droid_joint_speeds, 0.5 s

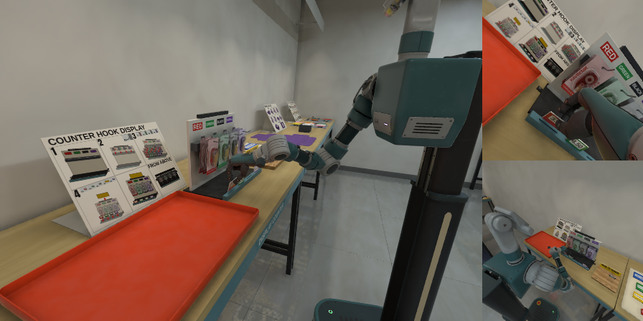R joints 24 14 -45 106 -25 -85 52, 568 -44 69, 31 -19 -93, 92 -18 35, 0, tips 15 39 124, 23 53 125, 6 52 125, -10 43 56, -22 42 51. Torso joints 713. Base. Camera 394 792 400, 17 -94 -28, -98 -18 2

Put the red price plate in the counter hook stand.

[-0.02, 0.04, -0.01, 0.02, 0.03, 0.07, -0.03, 1.00, 0.000, 0.000, 0.000, 0.000, 0.000, 0.000, 0.000, 0.000, 0.000, 0.000, 0.000, 0.000, 0.000, 0.000, 0.000, 0.000, 0.000, 0.000, 0.000]
